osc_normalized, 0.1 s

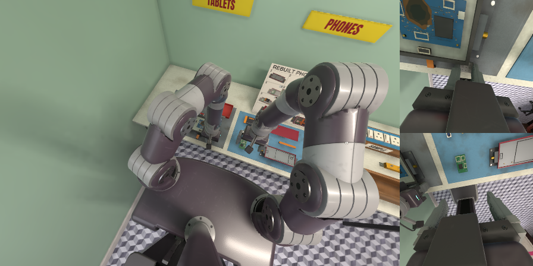R 338 -91 165, 0 0 -100, 0 -100 0, 94. L 354 96 13, 1 0 -100, -1 -100 0, 27. Camera 0 23 842, 41 16 -90, 36 -93 0

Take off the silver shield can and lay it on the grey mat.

[0.000, 0.000, 0.000, 0.000, 0.000, 0.000, -1.00, 0.000, 0.000, 0.000, 0.000, 0.000, 0.000, -0.44]
